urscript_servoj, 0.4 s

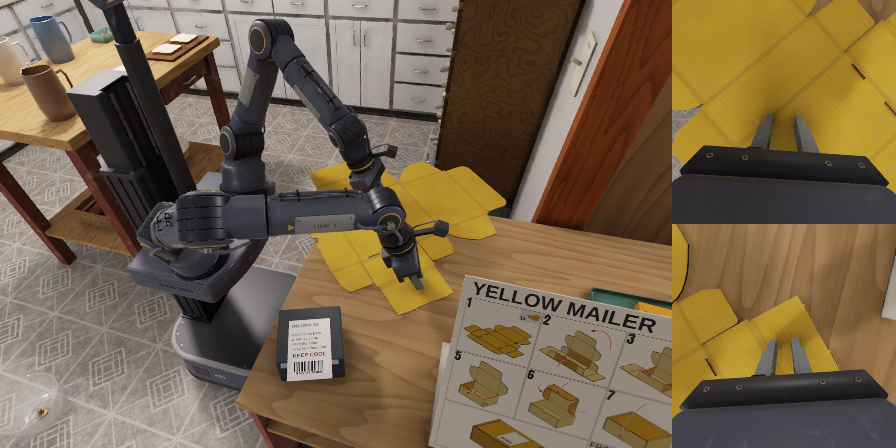R joints 10 46 35 66 -49 61 13, 660 -166 18, 36 9 -93, 25 -97 0, 20. L joints -31 31 -8 97 -33 41 37, 534 57 18, 42 -5 -91, -11 -99 0, 30. Torso joints 372. Base. Camera 668 -711 710, -23 68 -70, 96 28 -5
servoj([0.1825, 0.8115, 0.6031, 1.1588, -0.8510, 1.0663, 0.2314]) # right
rq_move(209) # right
servoj([-0.5455, 0.5352, -0.1382, 1.6911, -0.5802, 0.7089, 0.6529]) # left
rq_move(186) # left
set_torso([0.372])
set_base([0.000, 0.000, 0.0000])

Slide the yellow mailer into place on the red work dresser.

servoj([0.2307, 0.6819, 0.5841, 1.3544, -0.8301, 1.1018, 0.4404]) # right
rq_move(208) # right
servoj([-0.5682, 0.5662, -0.1688, 1.6684, -0.5872, 0.7135, 0.7291]) # left
